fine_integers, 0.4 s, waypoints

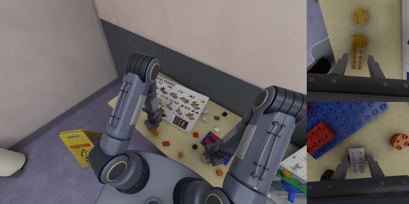R 306 -237 21, 0 0 -100, -84 -55 0, 46. L 365 149 48, -1 0 -100, 85 -53 0, 46. Base. Camera 42 25 828, 55 21 -81, 35 -94 0
30619,-23750,2089,-27634,14896,-16,4558,36508,14899,4792,27472,15201,-107,4557,0,0,0

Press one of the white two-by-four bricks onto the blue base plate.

30619,-23750,1889,-27643,14919,74,2058,36535,14848,4843,27471,15201,-106,4557,48,30,5
